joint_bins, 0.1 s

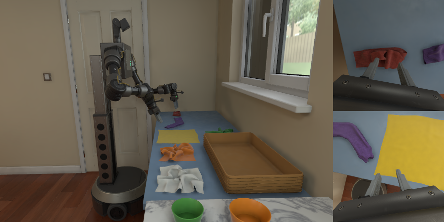R joints 12 55 -43 123 -52 -49 90, 388 -300 897, 40 16 -90, 39 -92 0, 42. L joints 19 1 -13 89 48 -98 -52, 543 239 883, 18 -6 -98, -30 -95 0, 52. Torso joints 895. Base. Camera 431 -1753 1299, 1 98 -22, 100 -1 -2

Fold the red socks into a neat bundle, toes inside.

128 128 128 128 128 128 128 96 128 128 128 128 128 128 128 121 128 128 128 128
